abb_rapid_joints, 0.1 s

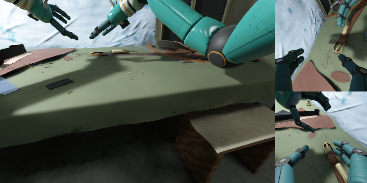R joints 92 33 -12 86 56 -67 59, 775 -12 104, 50 68 -53, 85 -49 17, 65, tips 0 -41 146, 12 40 147, -12 40 147. L joints 92 34 -3 81 49 -67 29, 831 102 123, 65 -56 -52, -74 -32 -59, 92, tips 0 55 145, 12 -54 147, -12 -54 147. Torso joints 21. Camera 188 -23 149, 84 -22 -49, -25 -97 0
T_ROB_R: MoveAbsJ [91.8,32.8,-12.4,85.9,56.4,-66.6,59.5], vmax, fine, tool0;
T_ROB_R: g_MoveTo 64.8;
T_ROB_R: Set_thumb [0.0,-41.4,145.7];
T_ROB_R: Set_index [11.5,40.5,146.6];
T_ROB_R: Set_middle [-11.5,40.5,146.6];
T_ROB_L: MoveAbsJ [92.4,34.0,-3.0,81.4,49.1,-67.1,28.7], vmax, fine, tool0;
T_ROB_L: g_MoveTo 91.8;
T_ROB_L: Set_thumb [0.0,55.4,145.3];
T_ROB_L: Set_index [11.5,-53.5,146.9];
T_ROB_L: Set_middle [-11.5,-53.5,146.9];
Set_torso [21.1];

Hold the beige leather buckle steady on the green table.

T_ROB_R: MoveAbsJ [94.8,30.9,-12.6,73.0,59.0,-61.7,50.3], vmax, fine, tool0;
T_ROB_R: g_MoveTo 65.4;
T_ROB_R: Set_thumb [0.0,-41.6,145.8];
T_ROB_R: Set_index [11.5,41.0,146.7];
T_ROB_R: Set_middle [-11.5,41.0,146.7];
T_ROB_L: MoveAbsJ [97.1,32.1,-3.3,66.6,51.1,-61.2,21.4], vmax, fine, tool0;
T_ROB_L: g_MoveTo 92.3;
T_ROB_L: Set_thumb [0.0,54.9,145.1];
T_ROB_L: Set_index [11.5,-53.9,146.9];
T_ROB_L: Set_middle [-11.5,-53.9,146.9];
